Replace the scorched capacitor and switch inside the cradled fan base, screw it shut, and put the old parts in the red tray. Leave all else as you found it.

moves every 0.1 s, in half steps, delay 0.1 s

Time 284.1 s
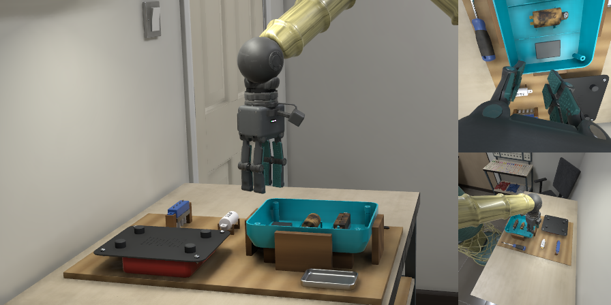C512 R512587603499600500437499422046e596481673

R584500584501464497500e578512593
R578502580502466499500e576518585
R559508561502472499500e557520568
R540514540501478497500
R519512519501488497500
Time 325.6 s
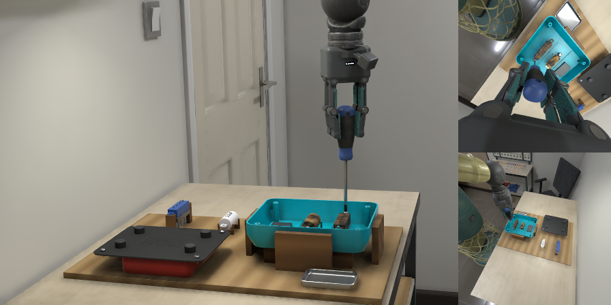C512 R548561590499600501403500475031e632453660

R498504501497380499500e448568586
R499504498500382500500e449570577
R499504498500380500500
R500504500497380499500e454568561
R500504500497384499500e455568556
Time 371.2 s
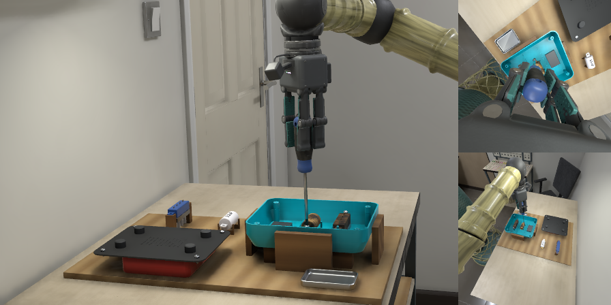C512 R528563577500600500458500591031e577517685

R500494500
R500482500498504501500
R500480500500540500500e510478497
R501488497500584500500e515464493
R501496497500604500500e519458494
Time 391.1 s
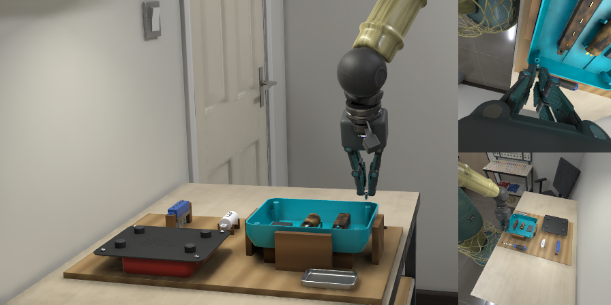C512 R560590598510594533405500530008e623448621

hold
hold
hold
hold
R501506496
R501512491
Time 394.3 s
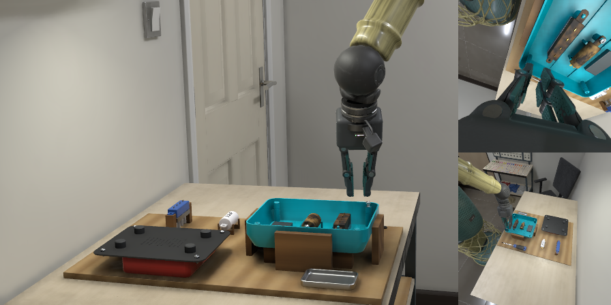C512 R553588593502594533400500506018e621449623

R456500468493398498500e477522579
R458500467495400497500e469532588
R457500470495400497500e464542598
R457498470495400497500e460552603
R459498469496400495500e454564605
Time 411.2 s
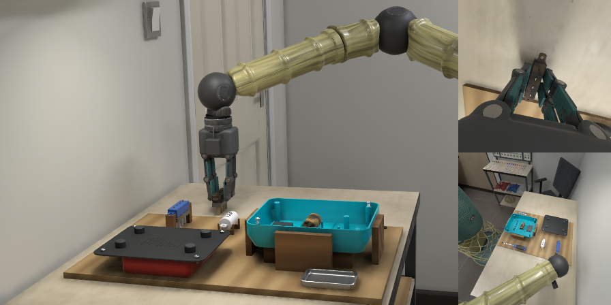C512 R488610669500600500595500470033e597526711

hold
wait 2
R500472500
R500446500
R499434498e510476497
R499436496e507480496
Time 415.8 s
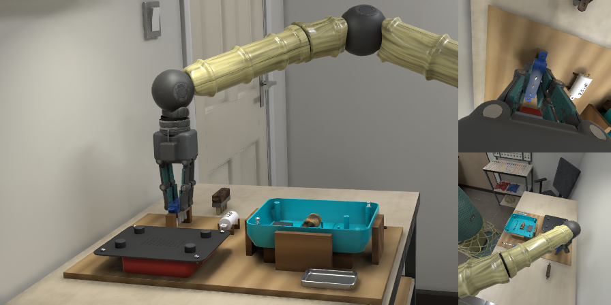C512 R466602631500600500595500469020e572523682

R499424498e509474495
R505424496e511468494
R531440479e520464504
R561462460e530464516
R580482447e534466521
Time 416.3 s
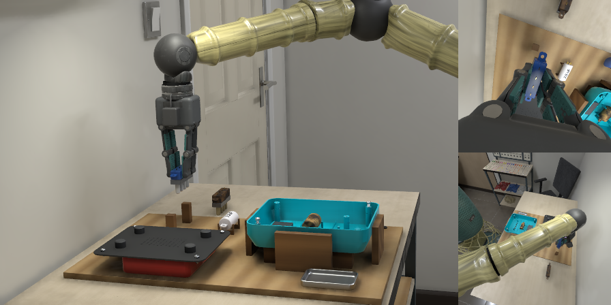C512 R469585629500600500595500469020e576515682

R589494442e534468521
R592500439e531472517
R590500440e530474514
R592500441e526474510
R592500439e525472507
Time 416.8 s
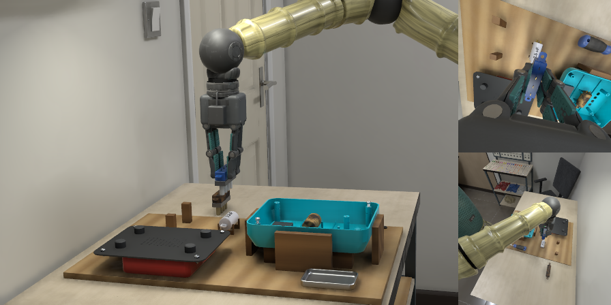C512 R492583614499600501595501469020e585506687

R592500439e522474503
R590500440e519476500
R590500440e518474496
R592500439e515474493
R592498439e513474489
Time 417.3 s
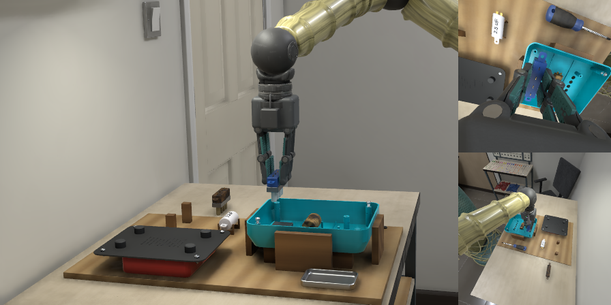C512 R519583596499600501595501469020e591498687

R588498440e510474486
R576500448e508478485
R559502460
R533502479
R510500493
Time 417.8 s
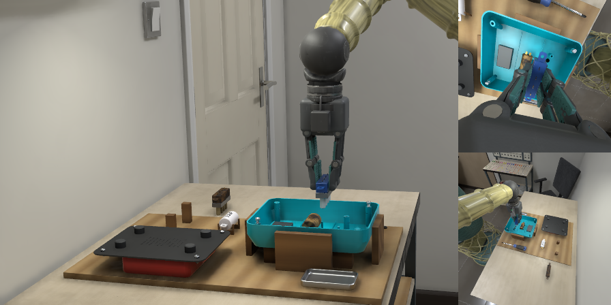C512 R538583583499600501595501469020e594491683

hold
hold
hold
hold
hold
R506506498
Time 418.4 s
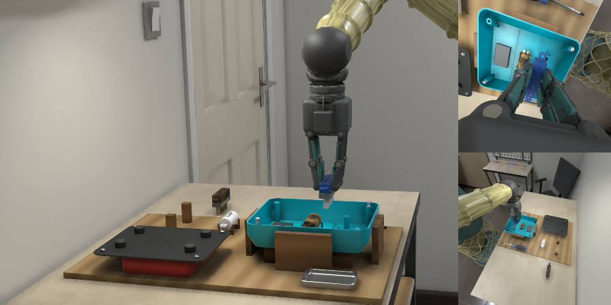C512 R539583583500600500595501469020e594491683

R513514494
R518522492
R521526493
R521528493e492510501
R519528494
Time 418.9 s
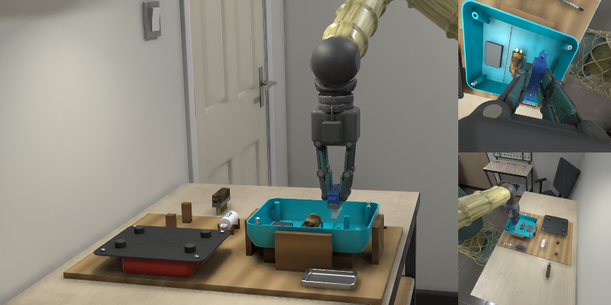C512 R543588581499600501595501469020e593491682

R511530496499502498500
R505528496
R501524497
R502516499
R502508499
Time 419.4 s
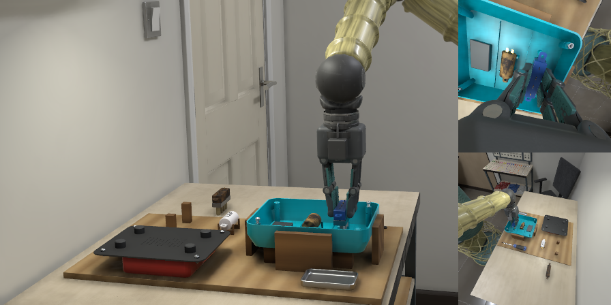C512 R545596580500600500595500469020e591493681

hold
hold
hold
R500502500
R500506500
R500508500
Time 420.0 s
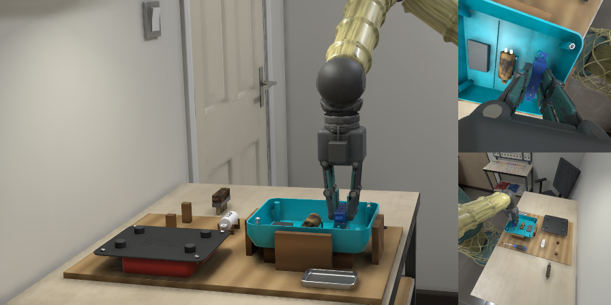C512 R545597581500600500595500469020e590493681

R500510500
R500512500
R499512498
R501510497e492510502
R502510499e495508504
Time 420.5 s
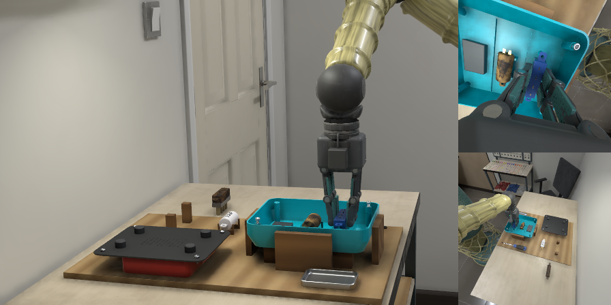C512 R545600580500600500595500469020e589494681

R501510502e496506501
R500498500
hold
hold
hold
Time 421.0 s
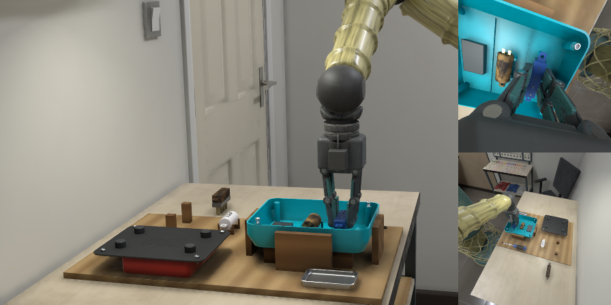C512 R545600580500600500595500469020e589495681

hold
hold
R502500499
R500506500
R500510500
R500510500
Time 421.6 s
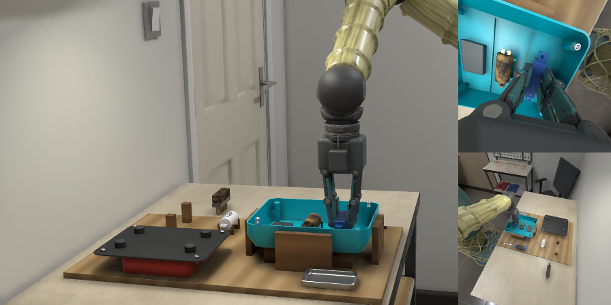C512 R545601581500600500595500469020e588495681

hold
R500500500
hold
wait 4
R501500497500500500515
hold
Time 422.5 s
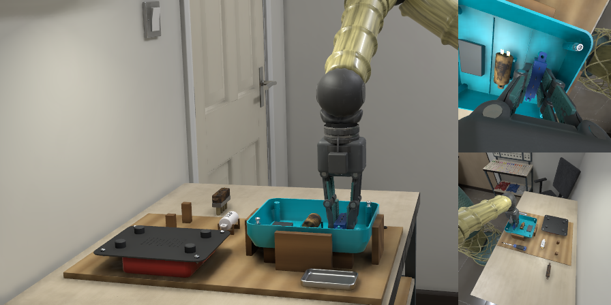C512 R545602581500600500595500469020e588495681

hold
hold
hold
hold
R500492500500500500503
R500484500
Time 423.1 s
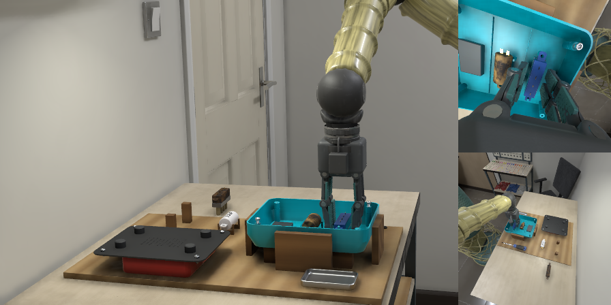C512 R545602580500600500595500469035e588495681

R500480500
R500480500500504500500
R500480500500532500500
R500480500500566500500e519462481
R499480498500586500500e523454474
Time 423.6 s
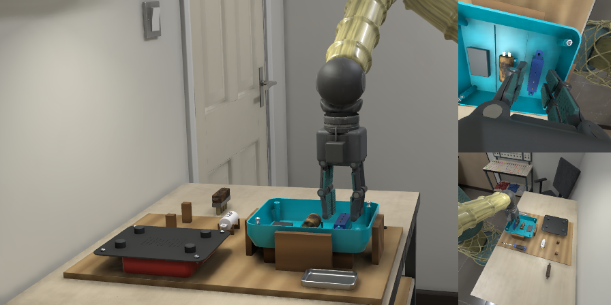C512 R545596581500600500588500453038e591492680

R499480498500596500500e529446466
R500480500500600500500e531444460
R500480500500600500500e534442455
R498480501500600500500e535442451
R496480499502600499500e535442447
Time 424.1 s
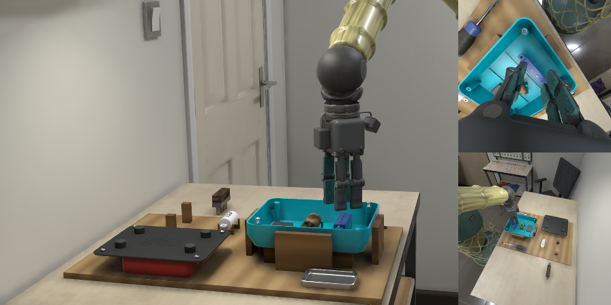C512 R545591581500600500517500401038e599477671

R489478499500600500500e536444442
R483480499500600500500e532448437
R477486501500600500500e526454431
R471494501500598500500e520460424
R468498500500598500500e516464419
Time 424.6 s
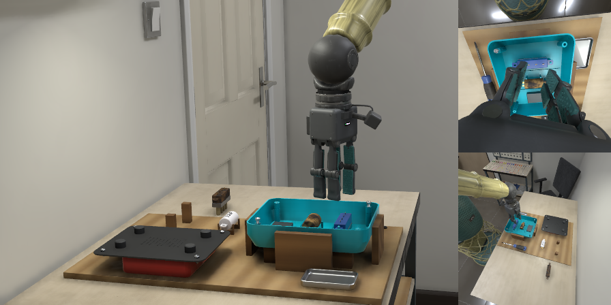C512 R541587581500600500430500429038e608463655

R466498500500600500500e512468414
R466500500500600500500e512472412
R467500502501596502500e510478415
R473500502501576502500e507486431
R479498500500552500500e503492451
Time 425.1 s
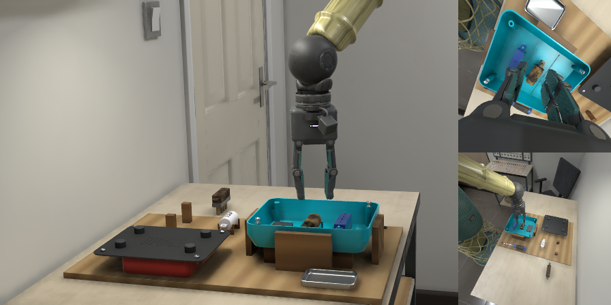C512 R532587581500600500401500512038e611455632

R490500501500528500500e500498473
hold
R500500500
hold
hold
R501516497
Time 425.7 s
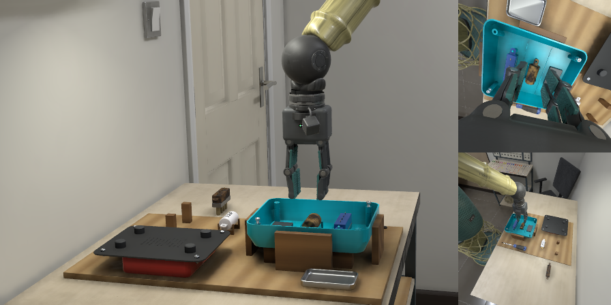C512 R530587581500600500405500530038e611454625

R503534497
R501548497
R501552497500502500500e471516488
R501546497e472516490
R502536499e478512490
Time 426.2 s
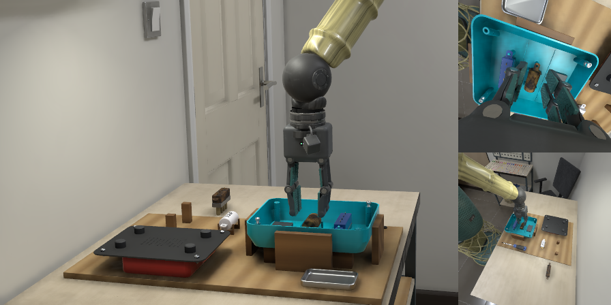C512 R530594580500600500405500530038e606457623

R500526500e485510492
R500520500e490508495
Re495504497
hold
hold
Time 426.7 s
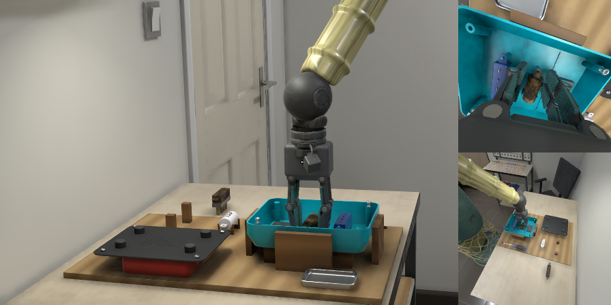C512 R530603580500600500405500531038e602459621

hold
R500500500500500500462
hold
hold
hold
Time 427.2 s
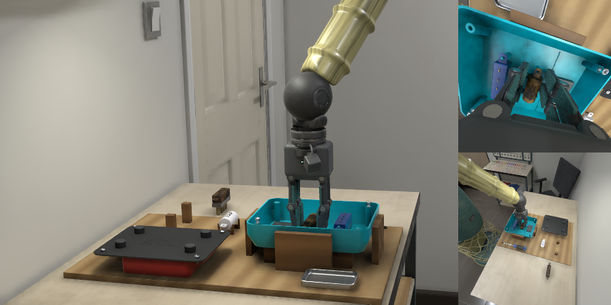C512 R530603580500600500405500531026e602459621

hold
hold
R500488500
R500472500
R500450500
R499436509e535480524
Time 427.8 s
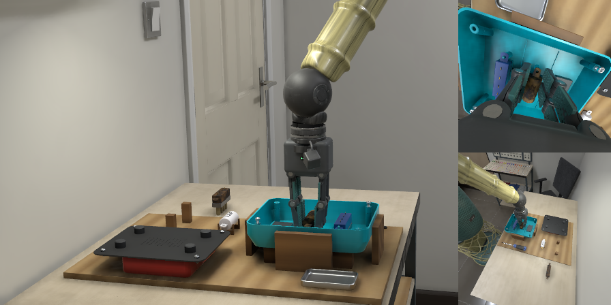C512 R530601580500600500405500531025e604458621

R489450544e525488546
R480474582e513500561
R476492602e505508568
R474498607e502510566
R475498605e503512562
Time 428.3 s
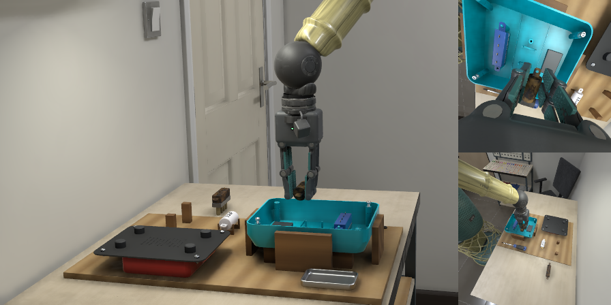C512 R527590592500600500405500531025e610456634

R474500607e503514562
R475500607e503516560
R475500607e503518560
R475500605e504520558
R474500607503498501500e503520556
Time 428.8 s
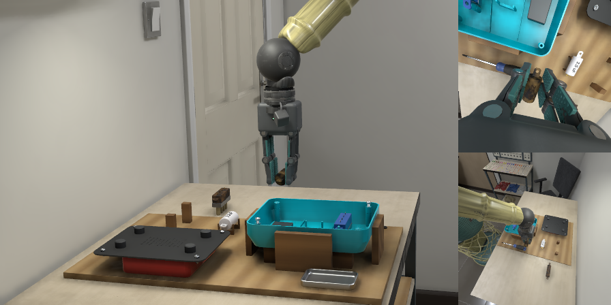C512 R520590624500600499405500531025e611460653

R474498607e503522556
R475502605e501524554
R478516595e494528546
R481532578e484530537
R487554546e473530521
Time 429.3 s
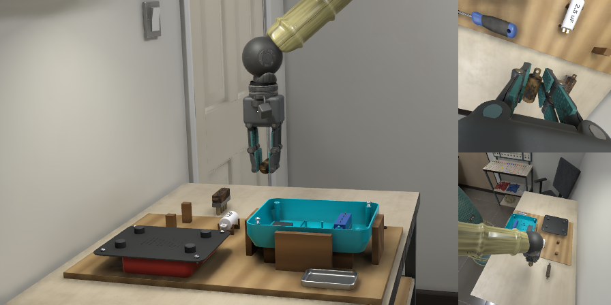C512 R513591653500600499404500530025e611467668

R494566514e466526507
R500572500e464526499
R501570497e464526499
R501560497e470522499
R501544497e477518501
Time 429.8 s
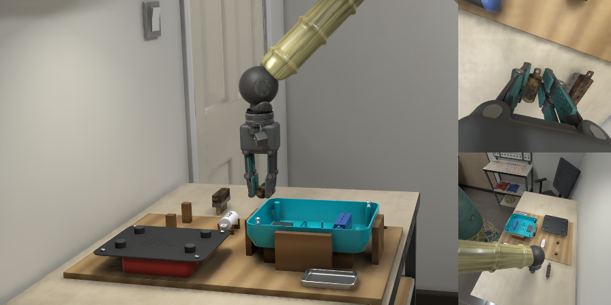C512 R511608659500600500405500530025e603475672

R501528497
R502514499
R500506500
hold
hold
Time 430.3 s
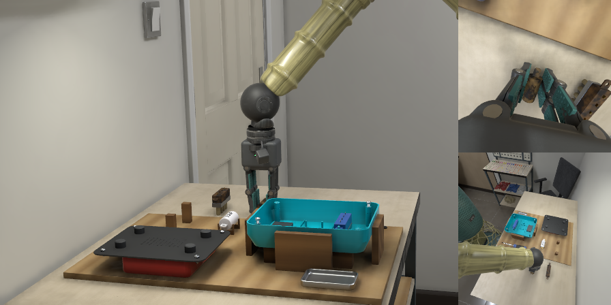C512 R511616659500600500405500530025e599478672

hold
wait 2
R500504500
R500508500
R499510498
R500500500
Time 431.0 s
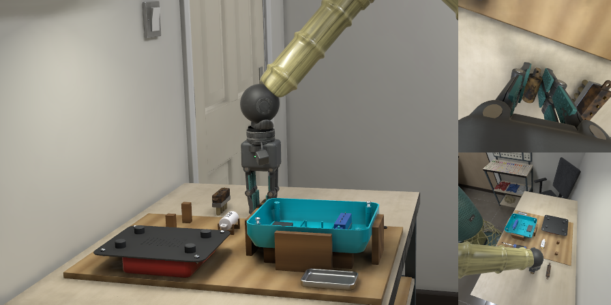C512 R511616659500600500405500530025e599478672

hold
hold
hold
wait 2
R499500498500500500512
hold
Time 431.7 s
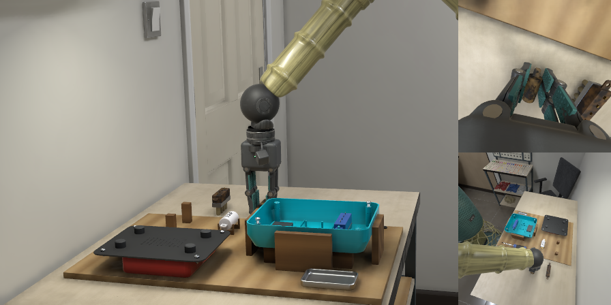C512 R511616659500600500405500530025e599478671

hold
hold
hold
hold
hold
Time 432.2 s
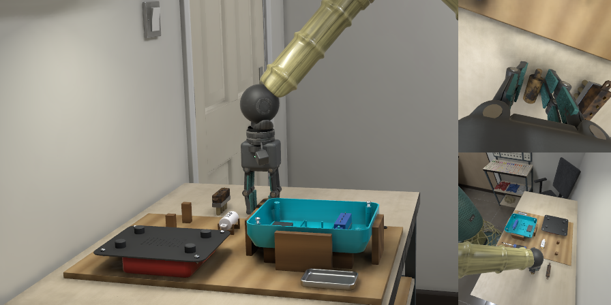C512 R511616659500600500405500530038e599478671

hold
R500470500
R500442500
R502428499e534472500
R501432497e534476502
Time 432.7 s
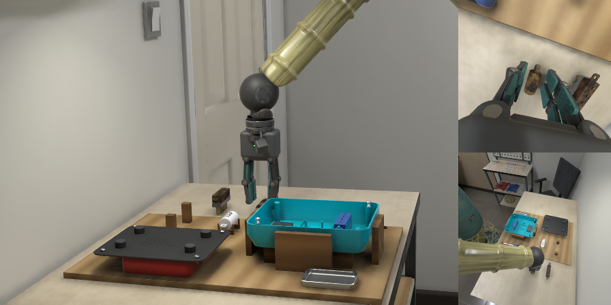C512 R511608659499600500405499530038e602475671

R499434498e532478500
R498434494e528478495
R488438476e513480483
R476450453e497486470
R461472424e472496452
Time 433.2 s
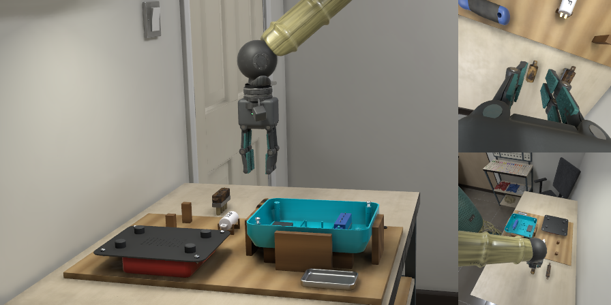C512 R510592657499600500405499530038e609469670

R452492402e451504440
R447500393500502500500e443508434
R447502393500502500500e445512434
R450506398e448516435
R454512408e452518442
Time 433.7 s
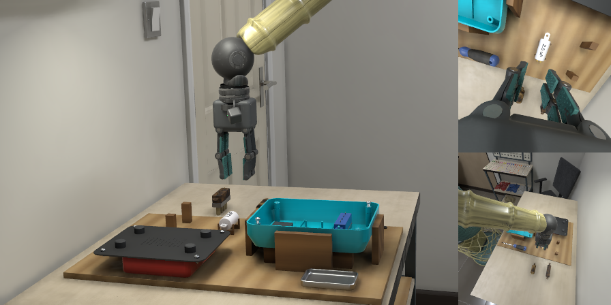C512 R498589632500600500405500531038e598469654

R470526438e461520464
R488536475
R499526498
R501508502
hold
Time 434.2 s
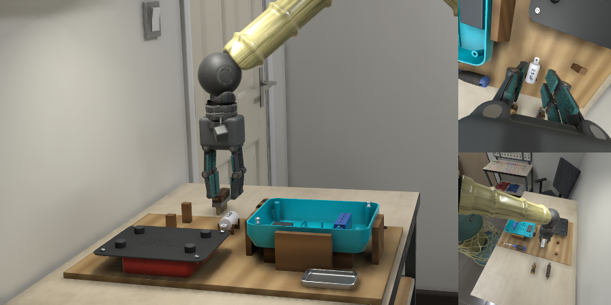C512 R491595619500600500405500531038e589474645

hold
hold
hold
hold
R501516496
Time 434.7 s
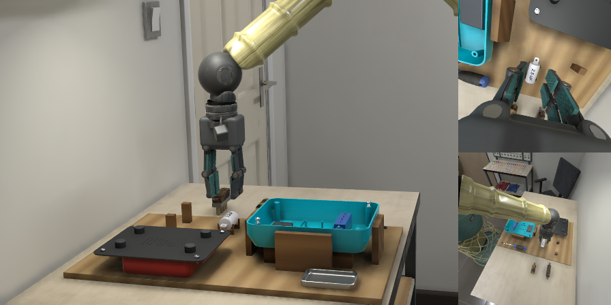C512 R491595619500600500405500531038e589474645

R500532494
R499546492
R500552494
R503548495e479520500
R501536497
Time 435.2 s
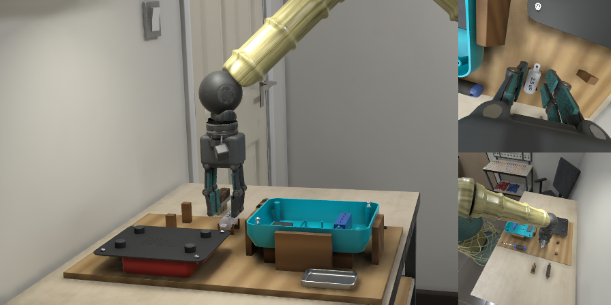C512 R491605617500600500405500531038e585477643

R502526499
R500518500
R500510500
hold
hold
